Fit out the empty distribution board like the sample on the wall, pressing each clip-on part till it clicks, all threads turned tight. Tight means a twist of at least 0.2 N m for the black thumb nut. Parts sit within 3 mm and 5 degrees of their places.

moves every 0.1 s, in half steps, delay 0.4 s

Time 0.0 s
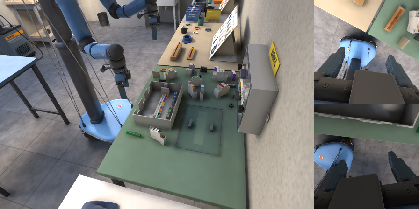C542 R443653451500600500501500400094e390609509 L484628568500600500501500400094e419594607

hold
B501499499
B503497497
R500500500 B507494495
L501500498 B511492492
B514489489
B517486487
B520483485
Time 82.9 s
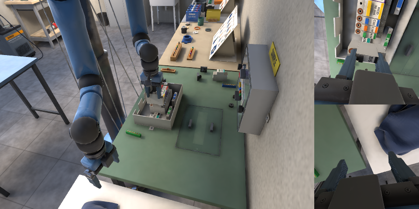C542 R441653336500600500455500411094e421609411 L483647431500600500596500471044e467609507

L499568504
L499568502
L501556502
L501540502
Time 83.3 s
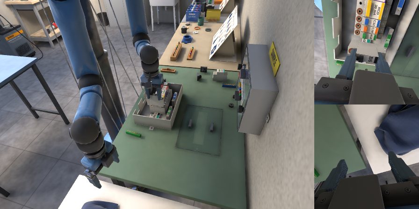C542 R441653336500600500455500411094e421609411 L483654431500600500596500471044e467609508

L501528502
L501524502
L501520502
L499520502
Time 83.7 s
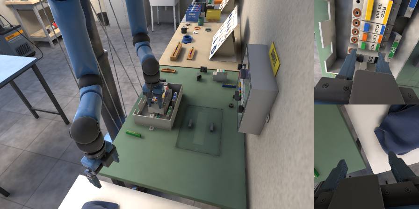C542 R441653336500600500455500411094e421609411 L483666431500600500596500471044e467610510

L499528502501500502500
L499536502
L499538502
L499536502501500502512
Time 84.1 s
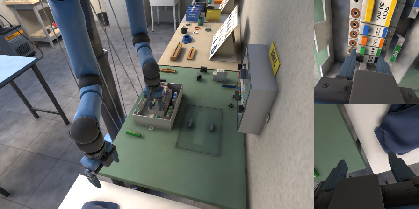C542 R441653336500600500455500411094e421609411 L483669431500600500596499471044e467610510

L499520502
L499504502
L499502502
L500498500
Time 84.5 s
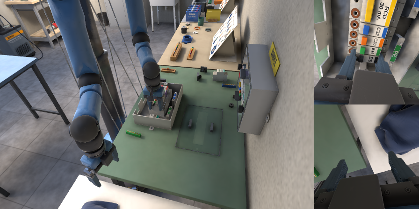C542 R441653336500600500455500411094e421609412 L483669431500600500596500471044e467609509

hold
hold
hold
hold
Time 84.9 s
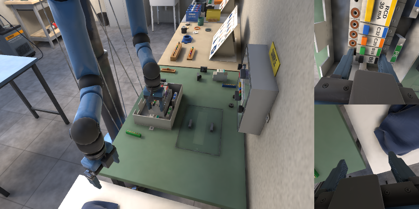C542 R441654335500600500455500411094e420609411 L483669431500600500596501471056e467610510

hold
L500500500500500500476
hold
hold
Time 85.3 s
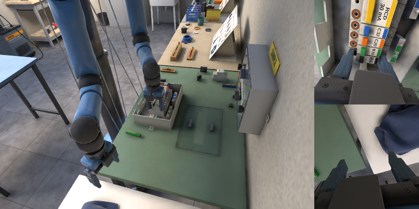C542 R441653336500600500455500411094e420609411 L483669432499600500596500471056e467610510

hold
hold
hold
hold
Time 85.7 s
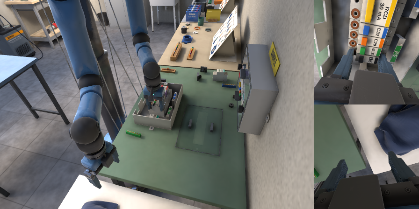C542 R441653336500600500455500411094e421609411 L483669432499600500596500471045e467610510

L500506500
L500514500
L500522500
L500528500
L500536500
L500542500
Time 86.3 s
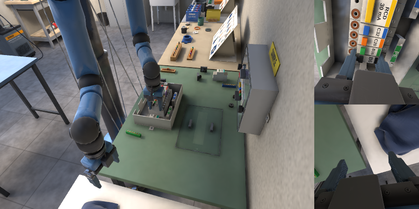C542 R441653336500600500455500411094e421609411 L483669432500600500596500471044e467610510

hold
hold
hold
L500544500
